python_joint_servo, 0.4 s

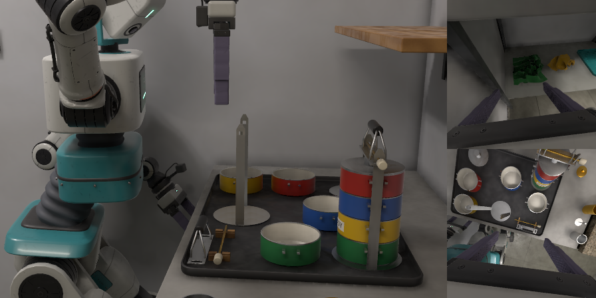R joints -2 127 36 106 -43 105 -141, 311 -324 1124, 0 0 -100, -6 -100 0, 124. L joints -45 9 -11 134 2 -46 4, 302 164 637, 64 -20 -74, -19 -98 9, 118. Torso joints 267. Base. Camera 228 -1354 1265, 8 97 -24, 100 -8 0
right.servo_j([-0.028, 2.222, 0.636, 1.850, -0.749, 1.839, -2.457])
right.gripper.move(0.124)
left.servo_j([-0.786, 0.162, -0.187, 2.330, 0.027, -0.802, 0.072])
left.gripper.move(0.118)
torso.move(0.267)
base.move(0.000, 0.000, 0.000)

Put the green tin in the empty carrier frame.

right.servo_j([-0.119, 2.179, 0.501, 1.886, -0.886, 1.671, -2.261])
left.servo_j([-0.794, 0.160, -0.179, 2.331, 0.082, -0.947, 0.105])
left.gripper.move(0.048)
